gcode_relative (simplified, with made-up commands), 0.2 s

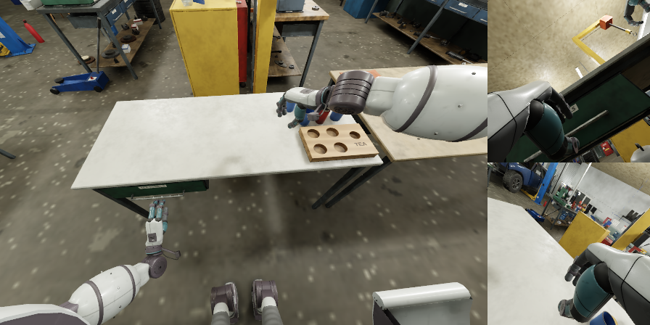R 657 -220 1006, 20 9 -98, 89 41 21, 41, tips 21 27 153, 30 88 154, 6 89 154. L 471 362 660, 96 0 -27, -27 0 -96, 40, tips 21 -27 153, 30 -88 154, 6 -88 154. Base. Camera 179 -7 1444, 55 -5 -84, -9 -100 0

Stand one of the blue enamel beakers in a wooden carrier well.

T1 G91 G1 X0.0 Y0.0 Z0.0 A0.0 B0.0 C0.0 S40.5
T2 G91 G1 X-3.4 Y-3.1 Z8.6 A0.1 B1.0 C-1.5 S42.7
T2 M100 (thumb) 0.1 1.8 0.1
T2 M100 (index) 0.0 -2.1 0.0
T2 M100 (middle) 0.4 -3.5 0.4
